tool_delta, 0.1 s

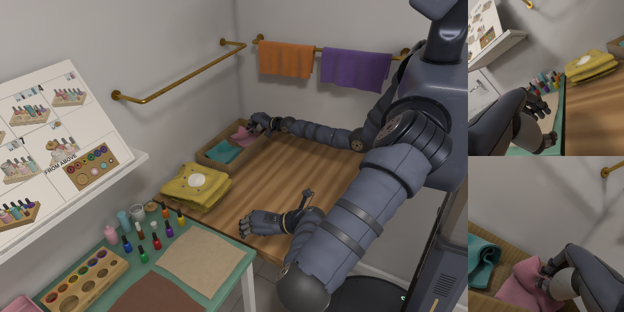R 12 783 1314, -49 77 41, -54 -64 55, 0, tips 20 37 124, 22 53 126, 3 46 124, -12 47 122, -27 49 109. L -1 780 696, -36 89 27, 88 42 -21, 32, tips 15 -24 124, 21 -70 126, 4 -70 125, -13 -71 122, -28 -73 109. Base. Camera 858, -5 58 82, 100 8 0

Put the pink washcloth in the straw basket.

R500495502508499500500t501542475i496471485m503491494r500500500l500500500 L500500500t500501501i500500500m500500500r500500500l500500500 B500500500
